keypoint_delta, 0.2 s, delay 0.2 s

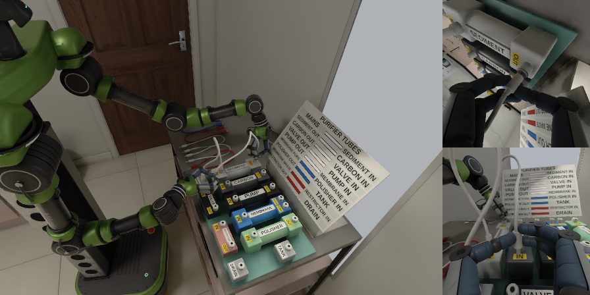R -12 756 622, 91 -2 41, 41 -4 -91, 3, tips 0 -8 124, 12 11 130, -12 13 131. L 166 802 756, -16 70 -70, 79 51 34, 0, tips 0 4 124, 12 -15 131, -12 2 125. Base. Camera 1757, 1 70 72, 100 -1 0

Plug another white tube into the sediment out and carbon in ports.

R501500500502500497498501505t500517487i500482488m500480486 L500498500515511507486493494t500516505i500496499m500480505 B500500500
